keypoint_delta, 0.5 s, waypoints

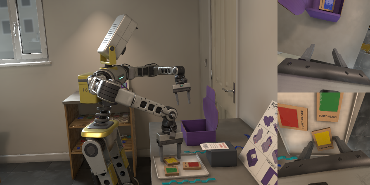R 114 540 1280, 0 100 0, -96 0 -29, 73. L 264 414 1847, 8 96 -26, -100 9 2, 60. Base. Camera 565, -1 18 98, 100 6 0

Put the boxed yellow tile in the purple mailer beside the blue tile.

R500508500500500500500501500 L500501500 B500500500
